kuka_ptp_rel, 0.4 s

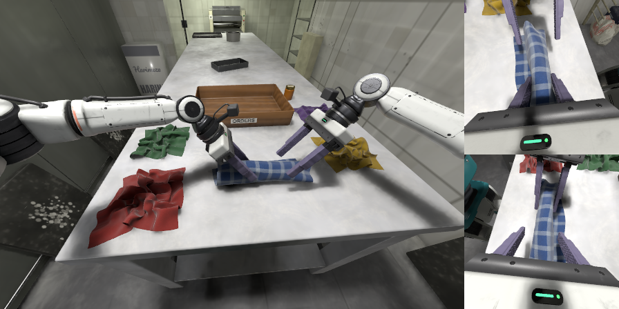R joints 77 52 -72 87 118 -84 -57, 474 -168 76, -15 60 -78, 99 6 -14, 88. L joints 92 26 -100 90 119 -51 -31, 466 -59 43, -9 -62 -78, -98 -7 17, 50. Torso joints 398. Base. Head 0 45. Camera 152 0 429, 71 0 -71, 0 -100 0

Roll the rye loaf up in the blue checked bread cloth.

R: PTP_REL {A1 -1.59, A2 9.02, A3 0.05, A4 14.90, A5 -5.47, A6 12.76, A7 -1.92}
R: GRIP(84.2)
L: PTP_REL {A1 -4.92, A2 -5.08, A3 4.31, A4 -15.83, A5 11.62, A6 -13.90, A7 -5.60}
L: GRIP(42.6)
